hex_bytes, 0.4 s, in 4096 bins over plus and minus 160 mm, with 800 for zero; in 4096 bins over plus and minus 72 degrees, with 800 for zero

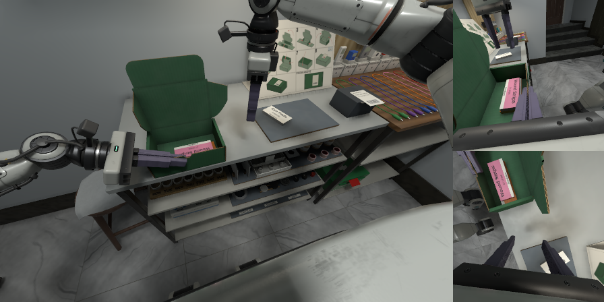R 79 289 424, 0 100 0, 15 0 99, 73. L -126 353 271, 85 45 26, 29 0 -96, 3. Base. Head -18 49. Camera 407, 0 76 66, 100 0 0

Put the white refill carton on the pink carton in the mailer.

53ABC58B2802800AAA6DF800800800800800800FFF800800800800800
